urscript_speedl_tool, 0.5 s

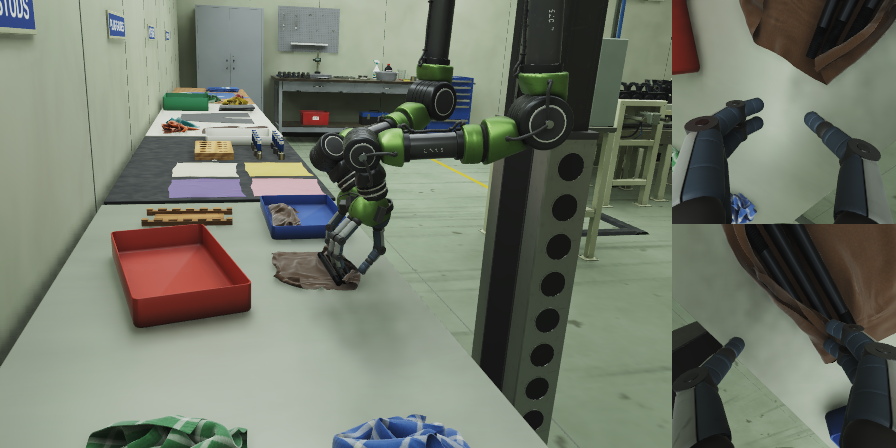R 61 456 1340, 1 100 -6, -95 3 31, 90, tips 0 -54 146, 12 53 147, -12 52 147. L 47 421 1132, -31 94 -15, 84 34 43, 45, tips 0 32 146, 12 -30 146, -12 -30 147. Base. Camera 1316, 1 29 96, 100 -4 0

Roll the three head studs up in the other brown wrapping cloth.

speedl(in_tool([-0.021, -0.035, 0.002, 0.00, 0.00, 0.00]), a=5) # right
rq_move(74) # right
set_thumb([0.000, 0.000, 0.000]) # right
set_index([0.000, 0.000, 0.000]) # right
set_middle([0.000, 0.000, 0.000]) # right
speedl(in_tool([0.000, 0.000, 0.000, 0.00, 0.00, 0.00]), a=5) # left
rq_move(164) # left
set_thumb([0.000, 0.000, 0.000]) # left
set_index([0.000, 0.000, 0.000]) # left
set_middle([0.000, 0.000, 0.000]) # left
set_base([0.000, 0.000, 0.000])
